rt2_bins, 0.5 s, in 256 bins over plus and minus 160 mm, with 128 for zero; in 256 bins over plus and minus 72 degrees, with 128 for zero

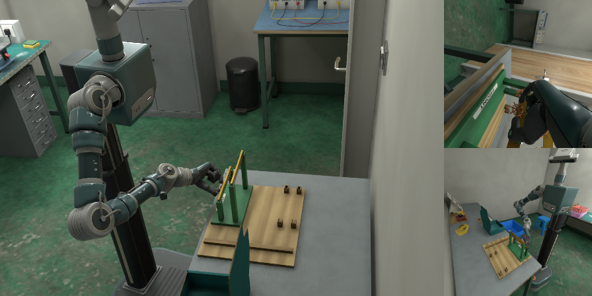R 353 35 876, 83 16 -53, -19 98 1, 20, tips 16 23 107, 17 69 108, 6 45 63, -10 43 56, -22 42 51. Base. Camera 956 -1072 1938, -38 72 -58, 91 40 -10

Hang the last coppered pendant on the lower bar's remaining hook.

0 124 127 130 128 128 128 181 127 124 128 127 133 127 128 126 135 128 126 133 128 126 132 128 128 128
